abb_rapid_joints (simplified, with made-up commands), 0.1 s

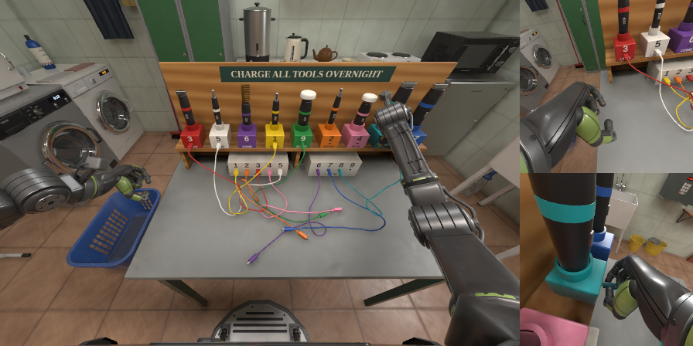R joints 57 33 -25 66 0 -96 98, 635 -482 150, 41 -6 -91, -9 -100 3, 0, tips 10 39 105, 18 58 108, 7 45 62, -10 43 56, -22 42 51. L joints 74 94 -82 125 66 -39 67, 430 333 147, 16 -44 -88, -96 -28 -3, 17, tips 17 -24 106, 17 -69 108, 7 -43 74, -10 -40 66, -21 -40 59. Torso joints 387. Base. Head 0 46. Camera 99 0 557, 70 0 -72, 0 -100 0
T_ROB_R: MoveAbsJ [57.3,32.7,-24.7,66.2,-0.2,-96.0,97.8], v10, fine, tool0;
T_ROB_R: g_MoveTo 0.0;
T_ROB_R: Set_thumb [10.3,38.6,104.8];
T_ROB_R: Set_index [18.3,58.0,108.2];
T_ROB_R: Set_middle [6.6,45.3,62.4];
T_ROB_R: Set_ring [-10.0,43.4,56.2];
T_ROB_R: Set_little [-21.8,42.4,50.9];
T_ROB_L: MoveAbsJ [73.8,93.9,-82.2,125.2,66.3,-39.1,67.4], v10, fine, tool0;
T_ROB_L: g_MoveTo 16.7;
T_ROB_L: Set_thumb [16.7,-24.5,106.1];
T_ROB_L: Set_index [17.2,-68.9,107.8];
T_ROB_L: Set_middle [6.5,-43.4,73.7];
T_ROB_L: Set_ring [-9.8,-40.1,65.8];
T_ROB_L: Set_little [-21.2,-39.5,59.2];
Set_torso [386.9];
Set_base [0.0,0.0,0.0];
Set_head [0.0,45.9];

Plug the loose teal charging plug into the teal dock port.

T_ROB_R: MoveAbsJ [57.0,33.2,-24.4,67.4,0.2,-96.3,97.3], v50, fine, tool0;
T_ROB_R: Set_thumb [22.3,65.1,83.4];
T_ROB_R: Set_index [26.5,27.1,81.5];
T_ROB_R: Set_middle [6.6,45.3,61.6];
T_ROB_R: Set_ring [-10.1,43.5,56.3];
T_ROB_R: Set_little [-21.3,42.4,50.9];
T_ROB_L: MoveAbsJ [73.8,93.9,-82.2,125.2,66.4,-39.0,67.4], v10, fine, tool0;
T_ROB_L: g_MoveTo 17.3;
T_ROB_L: Set_thumb [16.3,-23.9,106.9];
T_ROB_L: Set_index [17.1,-69.7,107.7];
T_ROB_L: Set_middle [6.6,-43.8,73.4];
T_ROB_L: Set_ring [-9.9,-40.1,65.7];
T_ROB_L: Set_little [-20.9,-39.6,59.0];
Set_base [0.3,0.0,0.0];
Set_head [-0.1,45.8];
